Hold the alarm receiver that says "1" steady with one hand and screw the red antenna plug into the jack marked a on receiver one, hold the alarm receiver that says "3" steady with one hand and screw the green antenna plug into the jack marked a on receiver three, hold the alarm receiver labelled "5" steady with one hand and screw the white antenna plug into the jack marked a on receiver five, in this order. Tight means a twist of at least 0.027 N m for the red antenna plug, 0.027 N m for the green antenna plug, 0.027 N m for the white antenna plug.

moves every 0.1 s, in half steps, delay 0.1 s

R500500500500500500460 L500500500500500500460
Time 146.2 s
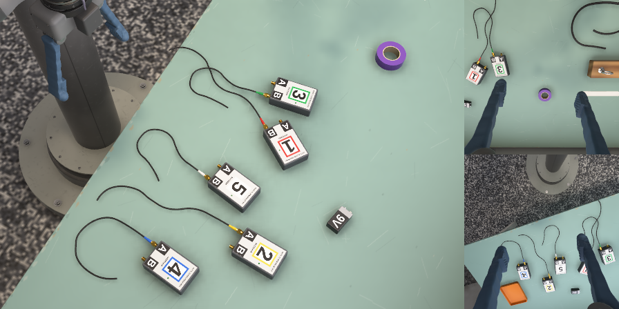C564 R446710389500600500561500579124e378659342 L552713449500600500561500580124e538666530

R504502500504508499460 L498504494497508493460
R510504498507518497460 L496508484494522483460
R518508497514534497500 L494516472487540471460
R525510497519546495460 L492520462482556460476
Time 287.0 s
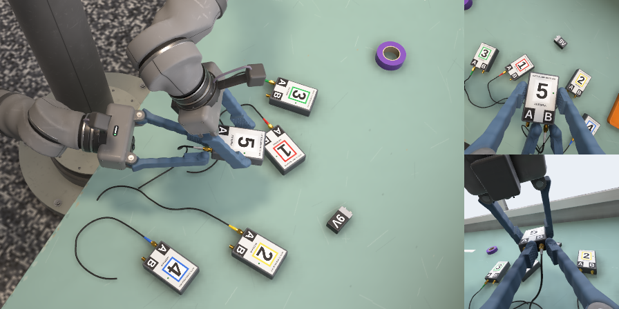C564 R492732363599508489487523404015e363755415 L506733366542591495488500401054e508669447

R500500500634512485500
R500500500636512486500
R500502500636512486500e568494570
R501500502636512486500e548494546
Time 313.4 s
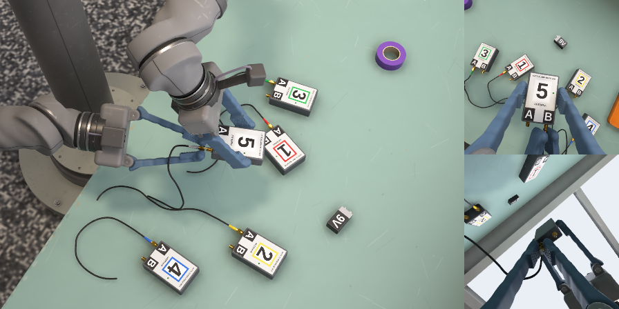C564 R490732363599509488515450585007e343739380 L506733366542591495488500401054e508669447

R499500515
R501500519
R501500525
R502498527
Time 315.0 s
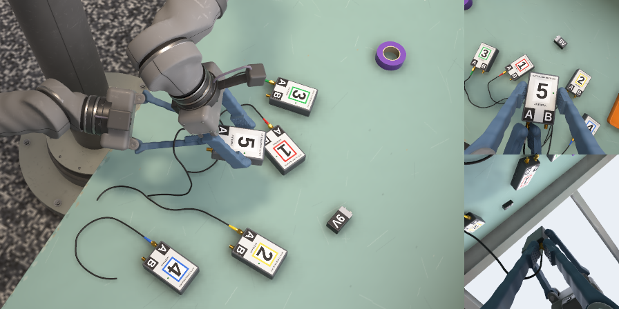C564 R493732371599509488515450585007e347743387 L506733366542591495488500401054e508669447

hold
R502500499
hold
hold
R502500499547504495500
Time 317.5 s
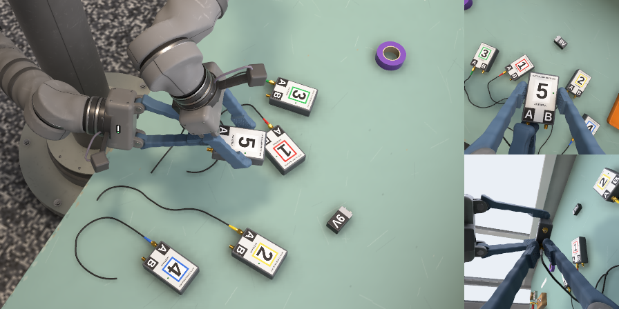C564 R493732371599509489489596476007e376755436 L507733366542591495488500401054e508669447

R498500501644512485500e501500502
R496500500644512485500e501500504
R496498500635512484500e495502498
R497498499594508489500e491502493
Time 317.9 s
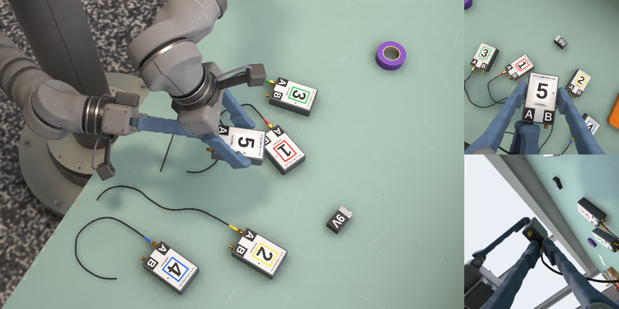C564 R493732371599509489501574567007e376755437 L506733366542591495488500401054e508669447

Re491502493
hold
R498500501
R498500501500500500500
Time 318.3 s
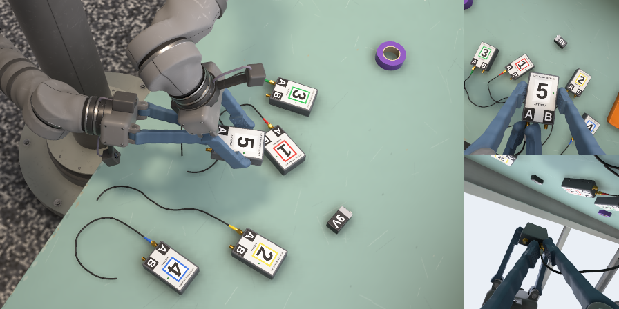C564 R493732371599509489506550586007e375756436 L506733366542591495489500401054e508669447

hold
hold
R498500501500500500510
R498500501500500500509
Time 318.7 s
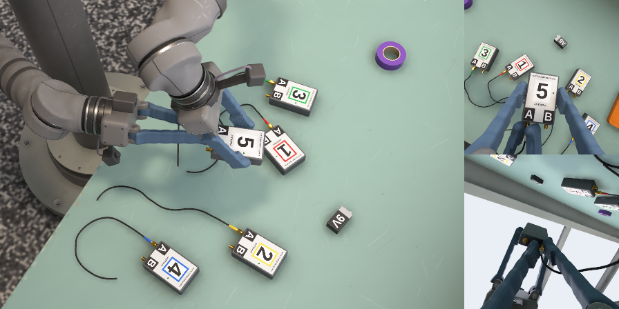C564 R493732371599509489506550587007e375756436 L506733366542591495488500401054e508669447

hold
hold
hold
hold
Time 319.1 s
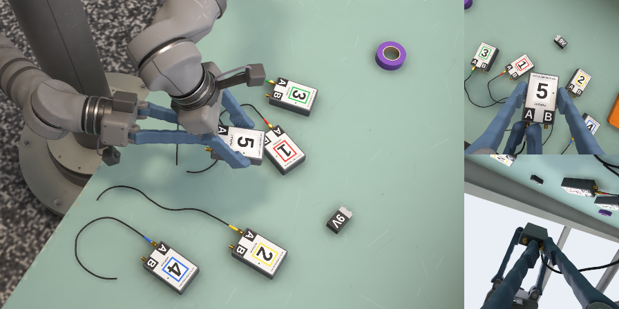C564 R493732371599508488506550587016e375755436 L506733366542591495488500401054e508669447

R502500499474498504500
R502500499428494508500
R502500499387490511500
R500500500366488515500
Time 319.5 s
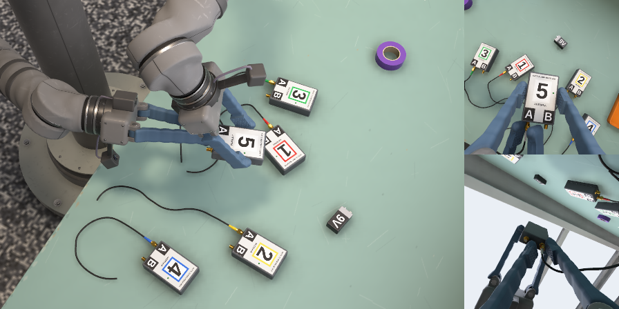C564 R493732371599509488504563578016e373756433 L506733366542591495488500401054e508669447

R500502500360488515500e421492389
R500500500358488516500
R500500500358486516500
R500500500358486516500
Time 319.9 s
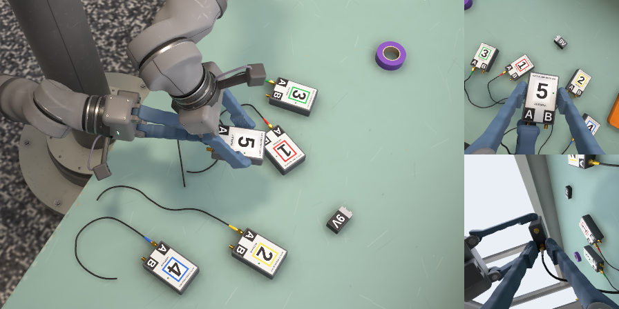C564 R493732371599509488490599495016e357754411 L506733366542591495488500401054e508669447

R500500500360486515500
R498500501360486515500e465470426
R498500501360486515500e483484462
R500500500360486515500e492492484
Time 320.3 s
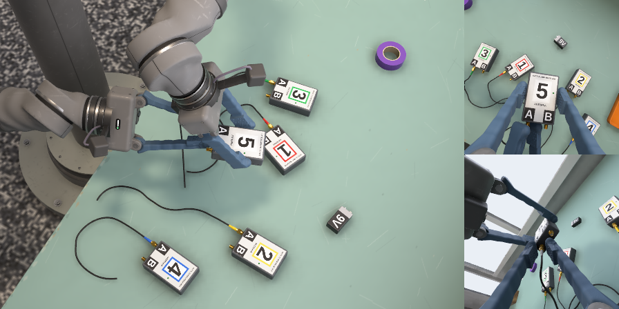C564 R493732371599509488485559421016e350749397 L506733366542591495488500401054e508669447

R500500500358486516500e496496491
R500500500358488516500e498498494
R501500502358488514500e500500500
R501500502358488514500e501502504
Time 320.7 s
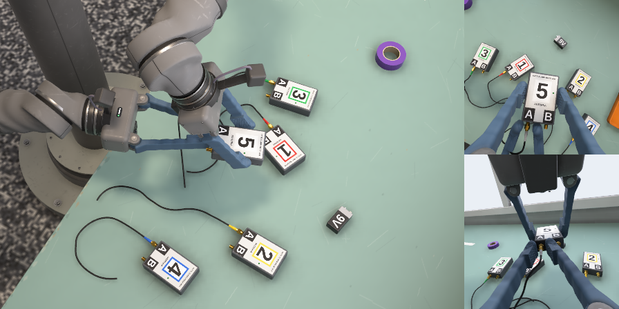C564 R493732371599509488490487401016e350749396 L506733366542591495488500401054e508669447

R500500500358486516500e499500498
R500500500358488516500e499498496
R500500500358488516500e499498496
R500500500358488516500e500500500
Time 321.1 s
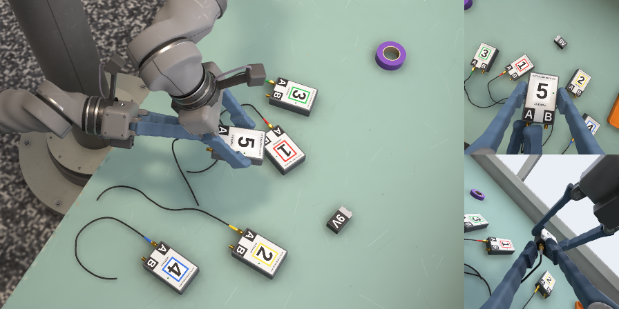C564 R493732371599508488502411455016e350749396 L506733366542591495488500401054e508669447

R500500500358488516500e500500500
R500500500358488516500e496496491
R500500500358488516500e493488477
R499500498358488516500e487476454
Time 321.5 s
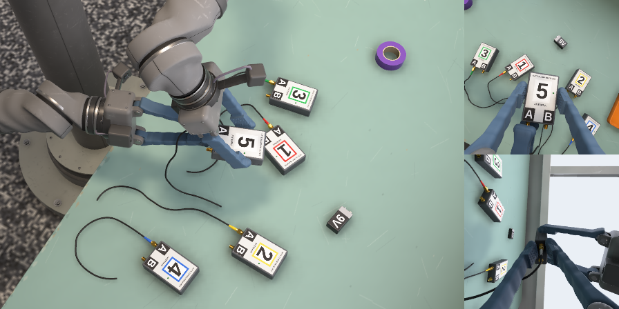C564 R493732371599508488512409539016e349748395 L506733366542591495488500401054e508669447

R499500498384490515500e487472449
R500500500431494509500e490480463
R501498502472496504500e496490484
Re499498496
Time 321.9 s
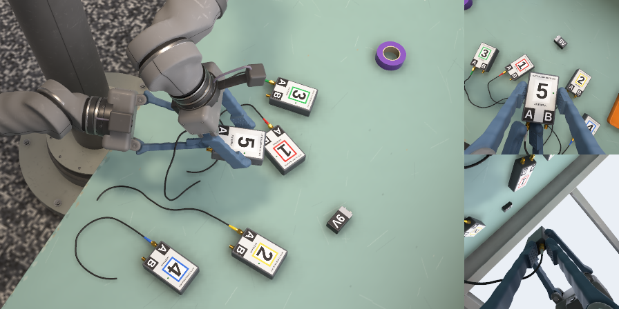C564 R493732371599509488515448584016e348745389 L506733366542591495488500401054e508669447

hold
hold
R500500500
R500500500500500500484
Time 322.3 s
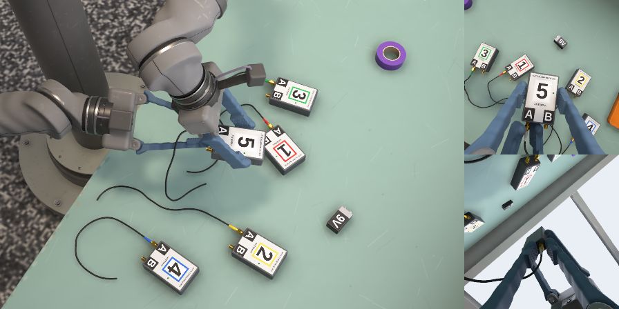C564 R493732371599509489514451586016e347744388 L506733366542591495488500401054e508669447

hold
hold
hold
hold
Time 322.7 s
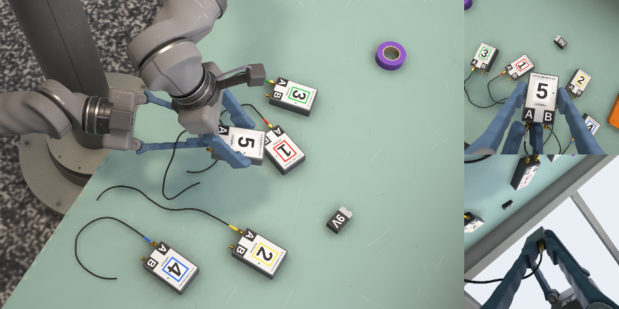C564 R493732371599509489514451586009e347744388 L506733366542591495488500401054e508669447

hold
R500500500508502499500
R500500500549504494500
R500500500594508489500
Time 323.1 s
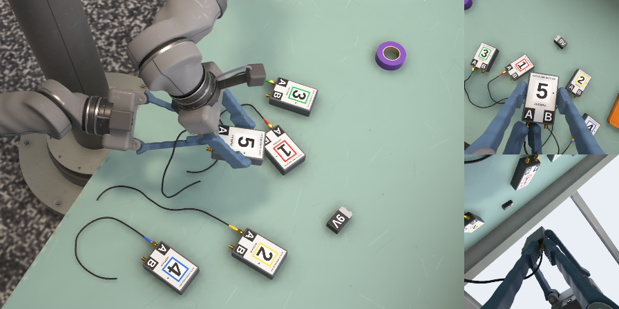C564 R493732371599509489514448584007e348745389 L506733366542591495488500401054e508669447

R500500500627512485500
R500500500638514485500
R500500500640514485500
R500500500640514485500
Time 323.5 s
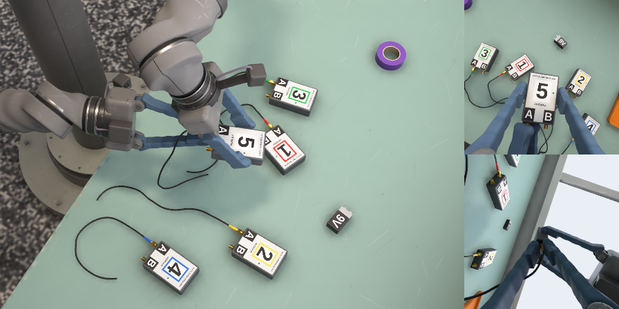C564 R493732371599509489512407535007e351750400 L506733366542591495488500401054e508669447

R500500500642514484500
R500500500642514484500
R500500500639514483500
R500500500639514483500e584502611
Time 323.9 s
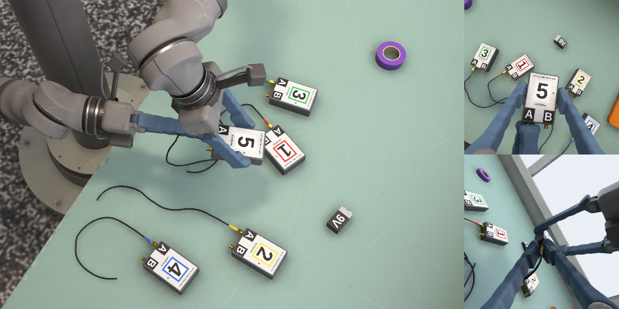C564 R493732371599509489501418442007e365756423 L506733366541591495488500401054e508669447

R500500500640514485500e578496596
R500500500642514484500e557492566
R500500500642514484500e529496532
R500500500642512484500e508498510
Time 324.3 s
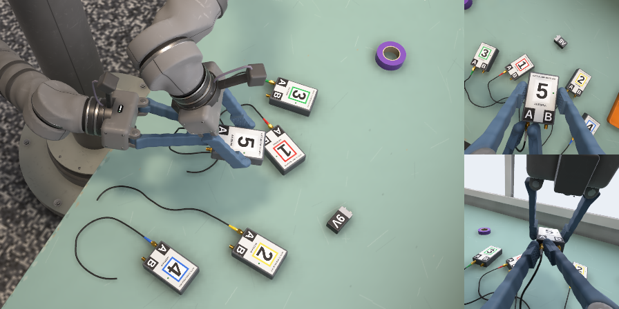C564 R493732371599509489491480402007e374756435 L506733366541591495488500401054e508669447

R500500500640512485500e503500503
R500498500641512487500e500500500
R499498498642512486500e503500501
R499498498642512486500e499500496
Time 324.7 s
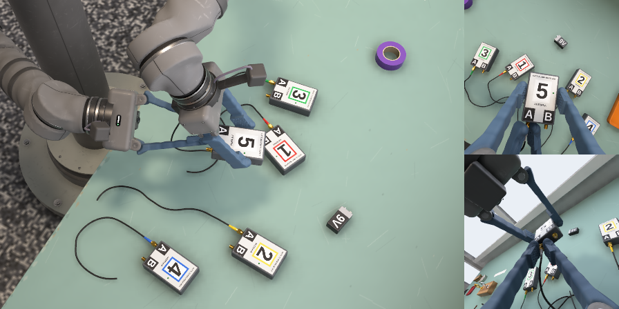C564 R493732371599508489486562423007e376755437 L506733366542591495489500401054e508669447

R499500498642512484500e499500498
R500500500642512484500e497500497
R500500500642512484500e497500497
R500500500642512486500e499500498
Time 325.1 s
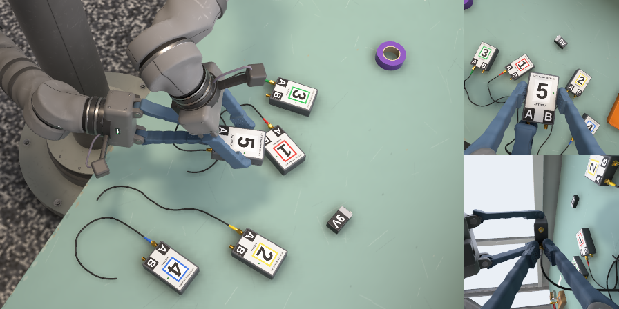C564 R493732371599508489493599509007e376755437 L506733365542591495489500401054e508669447

R500500500642512486500e499500498
R500500500634512485500e503500501
R500500500594508489500e505500502
hold
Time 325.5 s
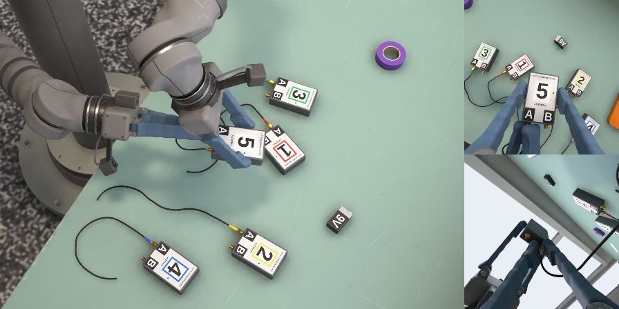C564 R493732371599509488503567574007e376755437 L506733366542591495489500401054e508669447

hold
hold
hold
hold
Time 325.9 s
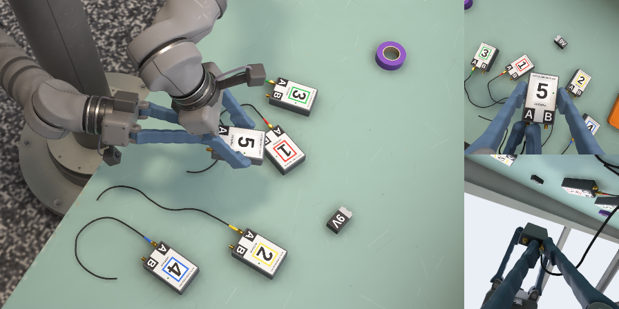C564 R493732371599509488506550586007e377755437 L506733366542591495489500401054e508669447

R499500498500500500510
R499500498500500500509 L500500500500502500500
hold
hold
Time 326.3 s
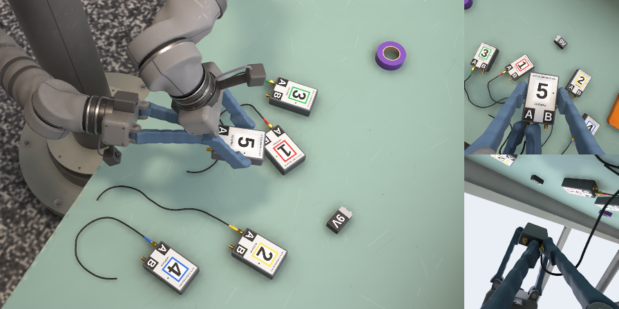C564 R493732371599509488506550586007e377755437 L506733365542591495489500401054e508669447

hold
hold
R501500502479498502500 L500498500
R501500502435494508500
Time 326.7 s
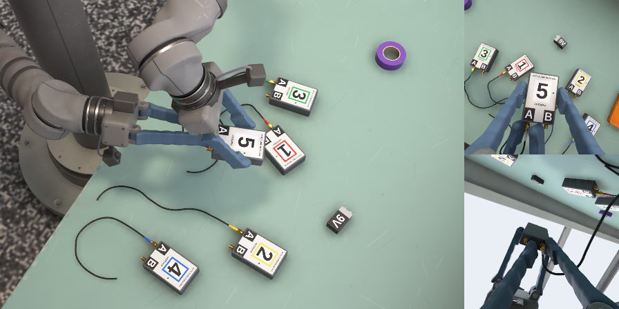C564 R493732371599509488506550586016e377755437 L506733366542591495488500401054e508669447

R500500500391490512500
R498500501366488515500
R498500501360486515500
R499500503358486516500
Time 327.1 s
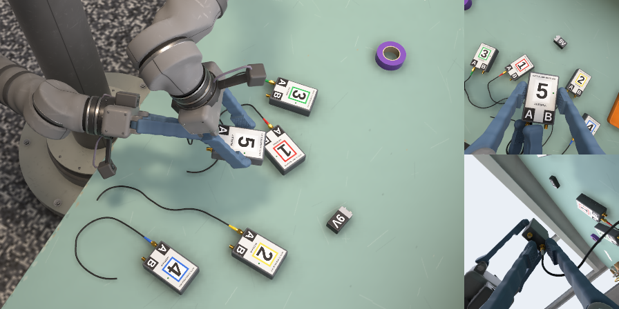C564 R493732371599509488498587549016e368756427 L506733366542591495488500401054e508669447

R500500500360486515500e429478384
R500500500360488515500e437470385
R500500500360488515500
R498500501358486516500e461466414
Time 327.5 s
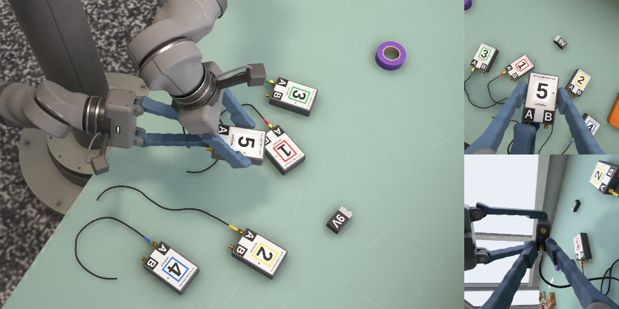C564 R493732371599509488487588455016e353752403 L506733366542591495488500401054e508669447

R498500501360486515500e476478449
R498500501360486515500e488488475
R501500502360486515500e496494489
R500500500358486516500e498498494
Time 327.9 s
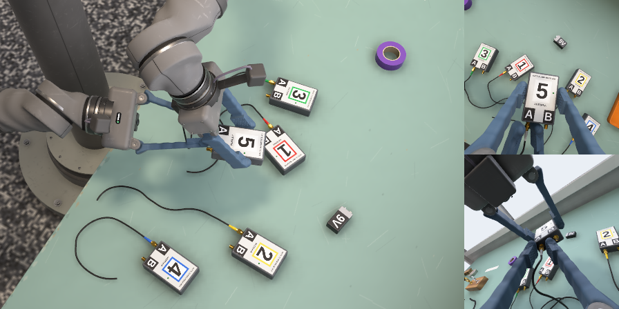C564 R493732371599509488486533406016e350749397 L506733366542591495488500401054e508669447

R500500500358488516500e500500500
R500500500358488514500e501502502
R500500500358488516500e499498496
R500500500358486516500e498498494
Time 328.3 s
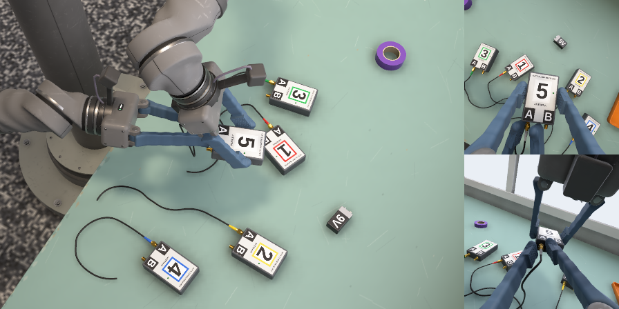C564 R493732371599508488496440420016e350749396 L506733366542591495488500401054e508669447

R500500500358486516500e499498496
R500500500358486516500e501500502
R500500500358488516500e499500498
R500500500358488516500e498498494
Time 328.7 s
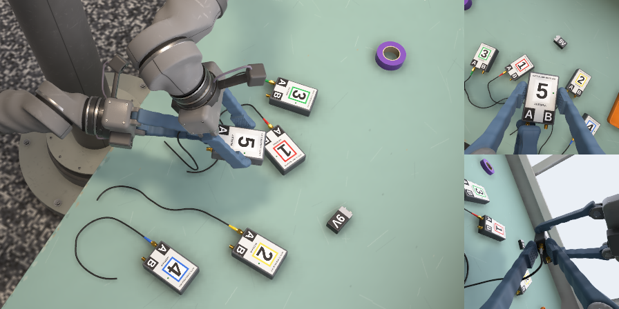C564 R493732371599509489507402483016e350749396 L506733366542591495488500401054e508669447

R500500500358488516500e492486473
R502500499358488516500e485474450
R500500500379490514500e484468442
R500500500424492508500e489476459
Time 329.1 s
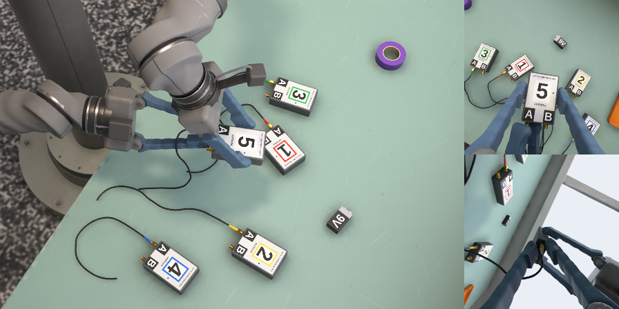C564 R493732371599509488514425564016e349747392 L506733366542591495488500401054e508669447

Re495488481
hold
hold
hold
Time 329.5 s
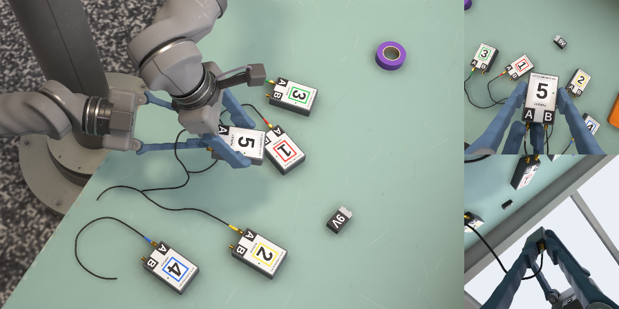C564 R493732371599508489514451586016e347744387 L506733366542591495488500401054e508669447

R500500500500500500484
hold
hold
hold
hold
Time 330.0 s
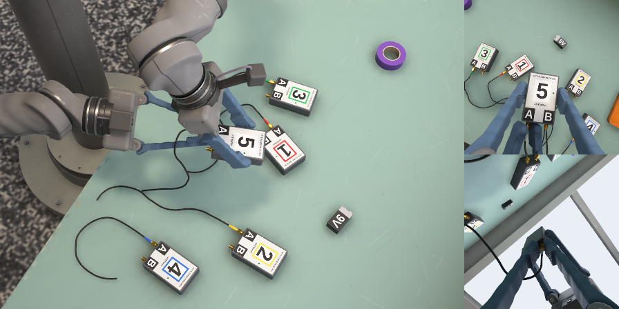C564 R493732371599508489514451586007e347744387 L506733366542591495488500401054e508669447

hold
R500500500504500500500
R500500500539504496500
R500500500586508490500
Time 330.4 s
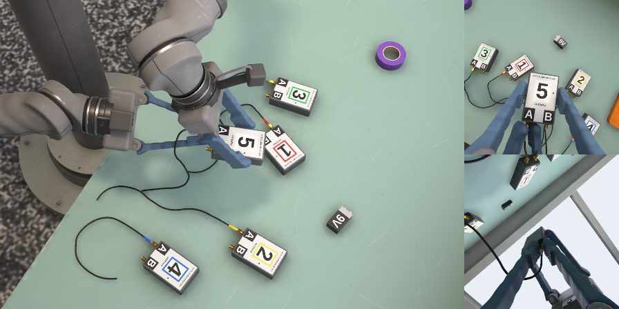C564 R493732371599508489514449585007e347744387 L506733366542591495488500401054e508669447

R500500500623512487500
R500500500638512485500
R500500500640512485500
R500500500640512485500
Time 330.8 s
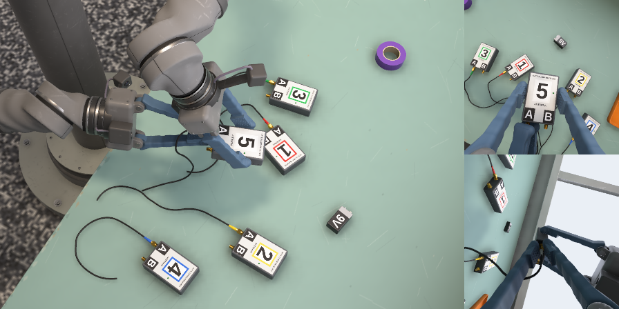C564 R493732371599509489512405529007e351749398 L506733366541591495488500401054e508669447

R500500500640514485500
R500500500640514485500e570526621
R500500500642514484500e576516621
R500500500642514484500e582506614
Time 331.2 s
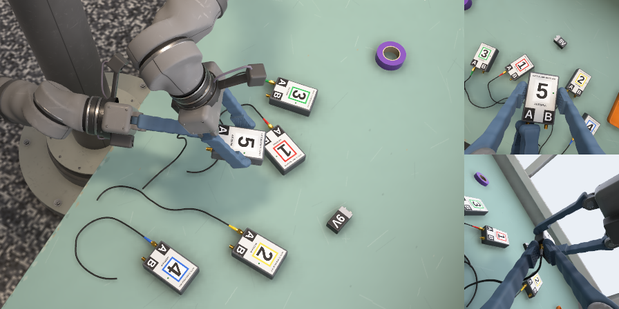C564 R493732371599509489501416446007e360755416 L506733366542591495488500401054e508669447

R500500500640514485500e584498607
R500500500640512485500e567492579
R500500500640512485500e535494540
R500500500642512484500e512498515
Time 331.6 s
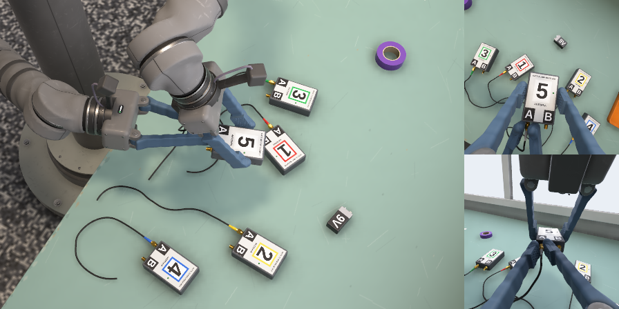C564 R493732371599508489489497401007e375755436 L506733366542591495488500401054e508669447

R500500500642512486500e501500502
R500500500642512486500e500500500
R500500500641512487500e500500500
R500500500641512487500e499500498
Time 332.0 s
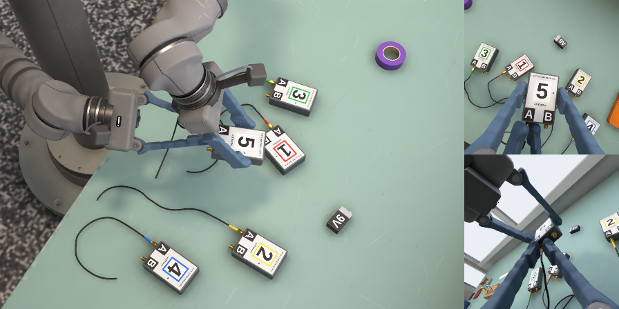C564 R493732371599508489486567427007e376755436 L506733366542591495488500401054e508669447

R500500500642512486500e500500500
R499500498642512484500e497500497
R499500498642512484500e500500500
R499500498642512484500e497500497
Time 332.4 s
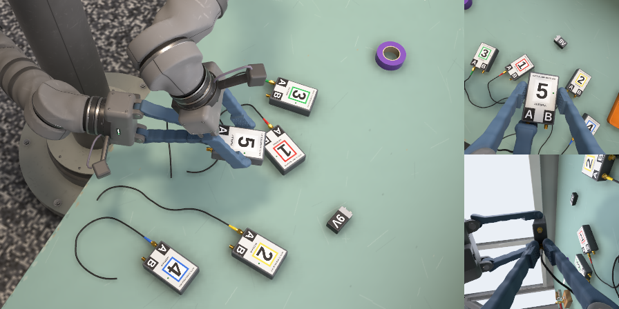C564 R493732371599508489492600504007e376755437 L506733366542591495488500401054e508669447

R500500500642512486500e499500498
R500500500640512485500e499500498
R500500500603508490500e499500498
R500500500558504495500e499500498
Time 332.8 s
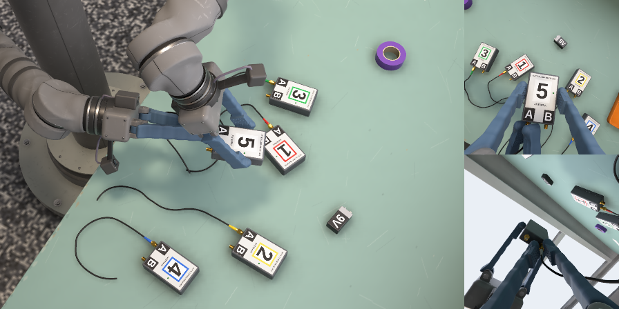C564 R493732371599508488504563578007e376755437 L506733366542591495488500401054e508669447

hold
hold
hold
hold
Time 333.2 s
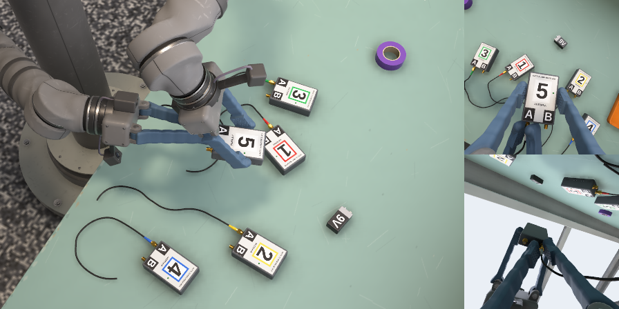C564 R493732371599508488506550587007e376755437 L506733366542591495488500401054e508669447

R500500500500500500510
R500500500500500500509
hold
hold
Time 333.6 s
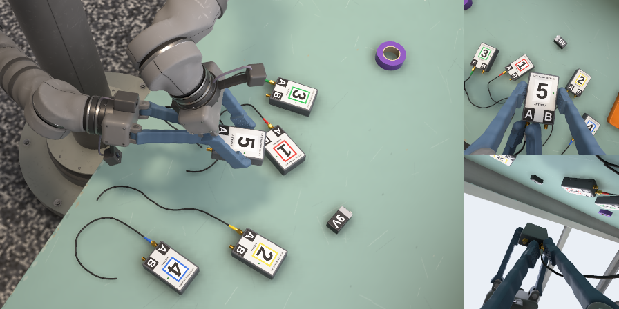C564 R493732371599508488506550587017e376755437 L506733366542591495488500401054e508669447

R500500500485498501500
R500500500443494507500
R500500500397490512500
R498500501368488514500
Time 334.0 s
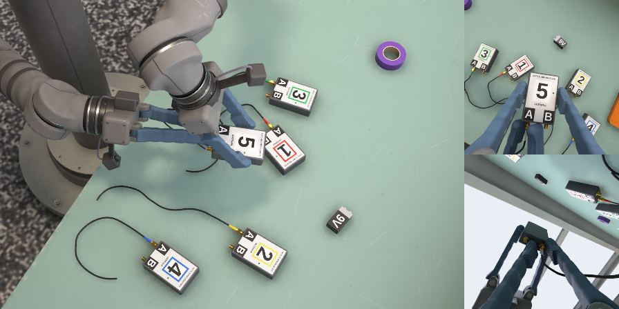C564 R494732371599509489502572569016e371756431 L506733366542591495488500401054e508669447

R498500501360488515500
R498500501360488515500e423486388
R500500500360488515500
R500500500358486516500
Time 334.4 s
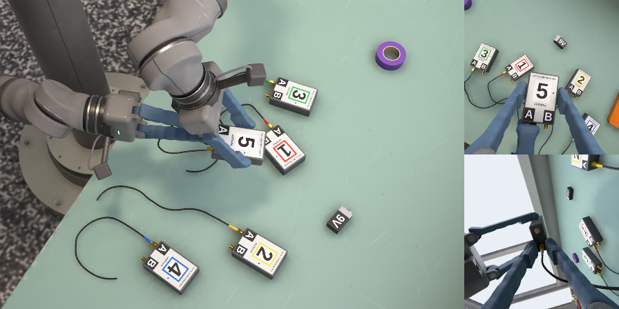C564 R493732371599509488491600501016e361756418 L506733366542591495488500401054e508669447

R500500500358486516500
R498500501360486515500e461468416
R498500501360486515500e478480453
R500500500360486515500e489488476
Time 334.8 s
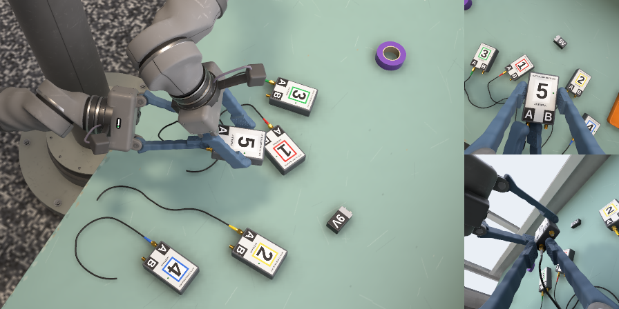C564 R493732371599509488485555418016e351749398 L506733366542591495488500401054e508669447

R500500500360486515500e496494489
R500502500358486516500e498498494
R500500500358488514500e498500501
R500500500358488514500e499500498
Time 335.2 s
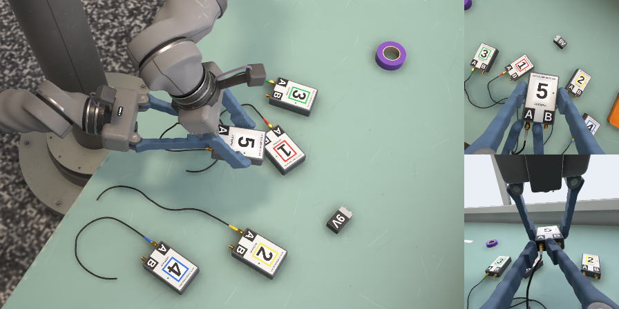C564 R493732371599509489490483402016e350749396 L506733366542591495488500401054e508669447

R500500500358488516500e499498496
R500500500358488516500e499498496
R501498502358486516500e500500500
R500500500358486516500e501502502
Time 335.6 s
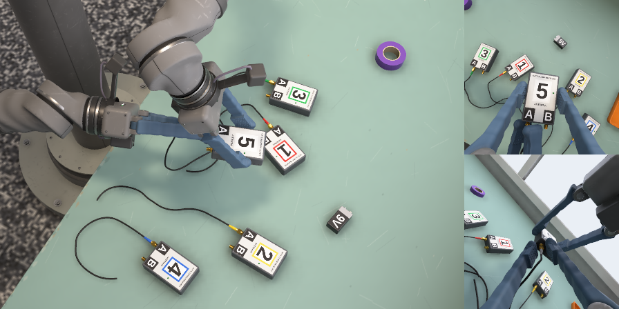C564 R493732371599508488501414449016e350749396 L506733366542591495488500401054e508669447

R500500500358488516500e499500498
R500500500358488516500e497496493
R500500500358488516500e494490479
R500500500358488516500e488480462
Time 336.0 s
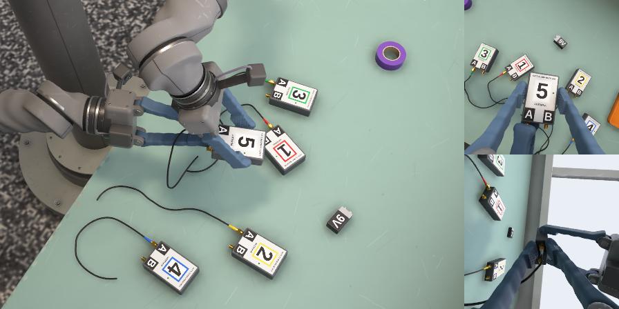C564 R493732371599509488512406532016e350749396 L506733366542591495488500401054e508669447

R500500500373488515500e485474450
R500500500416492509500e489478461
hold
hold
